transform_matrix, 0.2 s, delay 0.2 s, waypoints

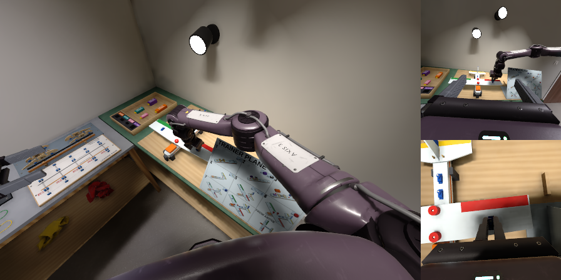R 619 -65 120, 25 -30 -92, -76 -64 1, 11. L 449 398 402, 48 -88 -7, -87 -48 10, 110. Base. Head -14 49. Camera 132 -15 736, 64 -16 -76, -24 -97 0
right matrix: 0.595 -0.765 0.247 0.619 -0.703 -0.644 -0.301 -0.065 0.390 0.005 -0.921 0.120; gripper: 0.011
left matrix: 0.125 -0.871 0.476 0.449 -0.011 -0.480 -0.877 0.398 0.992 0.105 -0.069 0.402; gripper: 0.110
base: 0.000 0.000 0.000
head: -0.240 0.853

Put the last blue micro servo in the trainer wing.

right matrix: 0.605 -0.756 0.252 0.618 -0.695 -0.655 -0.298 -0.067 0.390 0.005 -0.921 0.119; gripper: 0.000
left matrix: 0.125 -0.871 0.476 0.449 -0.011 -0.481 -0.877 0.399 0.992 0.104 -0.070 0.402
base: 0.000 -0.001 0.000
head: -0.245 0.852
